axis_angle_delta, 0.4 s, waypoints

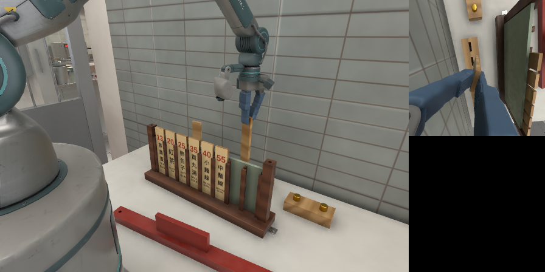R 664 98 262, 0 0 -100, -99 13 0, 8. Base. Camera 102 -425 534, 54 74 -40, 80 -60 0

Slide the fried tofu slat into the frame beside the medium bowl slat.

position: -2.4 -2.7 4.1; rotation: -0.01 0.01 -1.00 35.9; gripper: 0.0
base: 0.0 0.0 0.0
